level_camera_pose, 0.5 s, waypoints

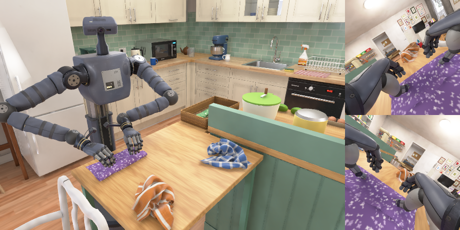R -306 635 912, 53 83 -18, 71 -55 -45, 29, tips 15 25 125, 21 68 125, 4 69 125, -12 69 122, -28 71 109. L -217 634 1002, 18 83 -53, -46 55 70, 28, tips 15 -25 124, 21 -68 125, 4 -68 126, -13 -69 122, -27 -71 109. Base. Camera 679, -1 40 92, 100 2 0
R424659478553583482571445455029t500500500i500500500m500500500r500500500l500500500 L446659501518583447454555570028t500500500i500500500m500500500r500500500l500500500 B500500500

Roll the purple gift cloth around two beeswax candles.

R427658475553583482570445455029m500499500r500500499 L449658498518583447454555570028
